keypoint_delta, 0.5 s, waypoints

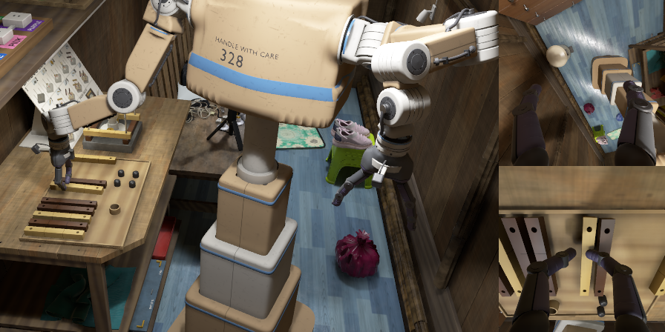R -513 1071 1368, 0 100 1, 8 -1 100, 14, tips 0 -17 146, 0 14 145. L 291 647 793, 0 100 0, -91 0 41, 126, tips 0 75 146, 0 -74 147. Base. Camera 1113, 4 57 82, 100 -7 0

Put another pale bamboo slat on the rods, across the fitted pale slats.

R501472507501500494502500505t500499501i500505503 L498499501 B500500500
